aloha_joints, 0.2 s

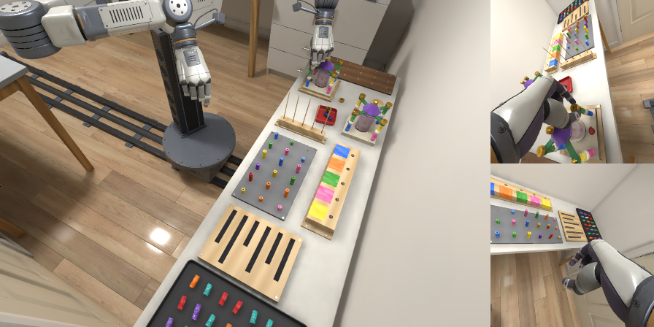R joints 97 54 -92 130 -122 90 -89, 485 -194 1010, 0 0 -100, 97 -26 0, 17, tips 15 24 125, 15 69 126, 6 43 74, -10 40 66, -22 39 60. L joints 111 80 -125 120 87 -39 -2, 467 301 918, 0 1 -100, -76 65 0, 6, tips 16 -32 124, 15 -62 125, 7 -45 63, -10 -42 56, -22 -42 51. Torso joints 677. Base. Camera 1014 -471 1517, -44 38 -81, 61 79 4
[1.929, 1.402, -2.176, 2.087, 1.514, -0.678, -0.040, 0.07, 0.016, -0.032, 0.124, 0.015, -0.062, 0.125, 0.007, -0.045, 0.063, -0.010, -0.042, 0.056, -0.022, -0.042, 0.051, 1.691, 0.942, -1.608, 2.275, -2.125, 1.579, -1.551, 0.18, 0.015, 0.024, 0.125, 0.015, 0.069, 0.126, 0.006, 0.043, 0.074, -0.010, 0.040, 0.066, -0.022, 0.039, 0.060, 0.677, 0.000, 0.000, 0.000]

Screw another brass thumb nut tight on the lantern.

[1.864, 1.356, -2.103, 1.955, 1.909, -0.760, -0.631, 0.00, 0.015, -0.047, 0.119, 0.018, -0.046, 0.119, 0.007, -0.045, 0.063, -0.011, -0.042, 0.056, -0.022, -0.042, 0.051, 1.693, 0.939, -1.607, 2.272, -2.122, 1.581, -1.552, 0.18, 0.015, 0.024, 0.125, 0.015, 0.069, 0.126, 0.006, 0.043, 0.074, -0.010, 0.041, 0.066, -0.021, 0.039, 0.059, 0.676, 0.000, 0.000, 0.000]
